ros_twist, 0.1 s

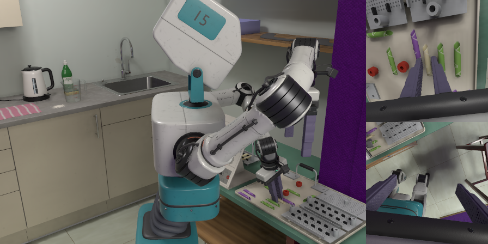R 342 -147 406, 0 0 -100, 0 -100 0, 128. L 411 186 23, 26 17 -95, -81 -51 -31, 19. Base. Camera -27 -1095 821, 5 94 -34, 100 -6 -2

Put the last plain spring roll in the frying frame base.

right_twist: {linear: {x: 0.000, y: 0.000, z: 0.000}, angular: {x: 0.00, y: 0.00, z: 0.00}}
right_gripper: {position: 0.128}
left_twist: {linear: {x: 0.000, y: 0.000, z: 0.000}, angular: {x: 0.00, y: 0.00, z: 0.00}}
left_gripper: {position: 0.015}
cmd_vel: {linear: {x: 0.000, y: 0.000}, angular: {z: 0.00}}
